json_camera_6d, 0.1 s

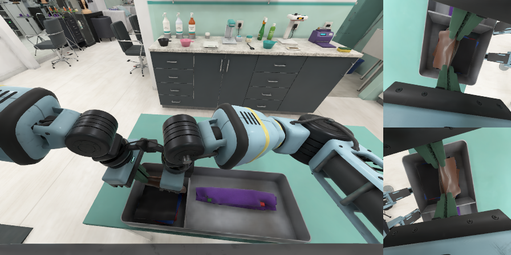R -62 156 404, -22 64 74, 10 -73 67, 3. L -143 152 412, 22 67 71, -10 73 -67, 3. Base. Head 0 46. Camera 1348, 0 -70 -72
{"right": {"position": [-0.062, 0.156, 0.404], "rotation": [-0.971, -0.219, -0.095, 0.100, -0.735, 0.671], "gripper": 0.003}, "left": {"position": [-0.143, 0.152, 0.412], "rotation": [0.972, -0.077, -0.223, -0.096, 0.734, -0.672], "gripper": 0.003}, "base": [0.000, 0.000, 0.000], "head": [-0.001, 0.801]}

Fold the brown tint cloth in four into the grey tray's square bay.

{"right": {"position": [-0.060, 0.130, 0.398], "rotation": [-0.972, -0.214, -0.092, 0.099, -0.736, 0.670], "gripper": 0.004}, "left": {"position": [-0.143, 0.127, 0.407], "rotation": [0.973, -0.074, -0.217, -0.094, 0.734, -0.672], "gripper": 0.004}, "base": [0.000, 0.000, 0.000], "head": [-0.001, 0.801]}
